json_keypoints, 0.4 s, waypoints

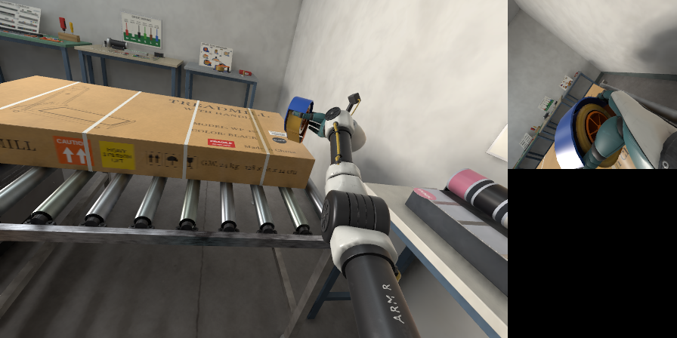R 684 -756 198, 97 24 -5, 23 -96 -14, 96, tips 17 -20 118, 22 112 119, 4 115 119, -12 120 113, -28 112 97. Base. Head -42 16. Camera 209 -69 383, 60 -64 -47, -64 -74 19
{"arm": {"points": [567.5, -784.6, 203.3, 670.5, -700.1, 205.8, 697.2, -811.7, 189.3], "thumb": [16.7, -20.3, 118.0], "index": [21.6, 111.7, 118.6], "middle": [4.4, 114.7, 119.2], "ring": [-12.4, 120.1, 113.0], "little": [-28.0, 111.6, 97.2]}, "base": [0.0, 0.0, 0.000], "head": [-0.734, 0.280]}

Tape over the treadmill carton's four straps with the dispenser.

{"arm": {"points": [566.1, -783.6, 203.8, 669.2, -699.1, 206.4, 695.9, -810.8, 189.9], "thumb": [16.8, 4.2, 125.1], "index": [20.1, 93.3, 123.4], "middle": [5.4, 103.4, 120.3], "ring": [-11.2, 111.0, 116.9], "little": [-28.0, 111.6, 97.5]}, "base": [16.0, -9.9, 0.011], "head": [-0.736, 0.280]}
